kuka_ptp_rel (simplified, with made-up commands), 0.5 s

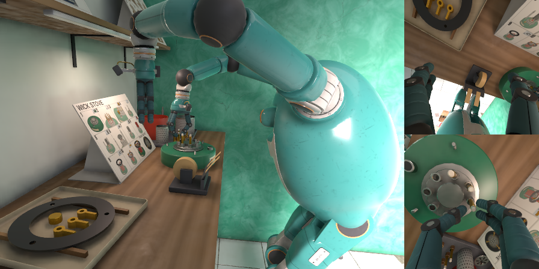R joints 120 49 -97 91 108 -66 17, 528 -55 123, 4 14 -99, 69 71 13, 15, tips 0 -17 146, 12 16 147, -12 15 146. L joints 128 80 -94 96 -67 91 -19, 501 287 263, 1 0 -100, 50 -87 1, 126, tips 0 75 145, 12 -74 147, -12 -74 147. Torso joints 434. Base. Camera 148 945 386, 26 -94 -24, -96 -27 4

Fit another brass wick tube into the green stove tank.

R: PTP_REL {A1 2.28, A2 5.06, A3 -0.35, A4 0.06, A5 2.63, A6 -3.32, A7 -1.33}
R: GRIP(16.6)
R: SET_middle({middle_x 0.0, middle_y 1.2, middle_z -0.1})
L: PTP_REL {A1 0.16, A2 -0.06, A3 0.06, A4 -0.05, A5 0.02, A6 0.13, A7 0.07}
